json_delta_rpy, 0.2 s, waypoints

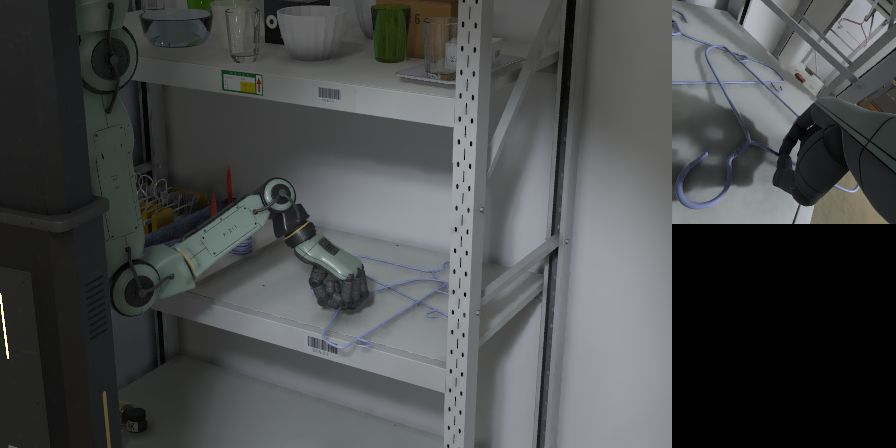R 444 -264 15, 1 -2 -100, 11 -99 2, 0, tips 22 46 129, 26 63 131, 8 53 82, -14 50 72. Base. Camera -1274 -1101 901, 84 41 -35, 44 -90 -1

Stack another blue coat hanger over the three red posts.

{"arm": {"position": {"x": 13.9, "y": 1.2, "z": 17.9}, "rotation": {"roll": 0.6, "pitch": -0.4, "yaw": 0.3}, "thumb": {"thumb_x": 1.0, "thumb_y": 9.0, "thumb_z": -5.0}, "index": {"index_x": 1.0, "index_y": -10.0, "index_z": -6.0}, "middle": {"middle_x": 0.0, "middle_y": 0.0, "middle_z": -2.0}, "ring": {"ring_x": 0.0, "ring_y": -0.3, "ring_z": 0.2}}}
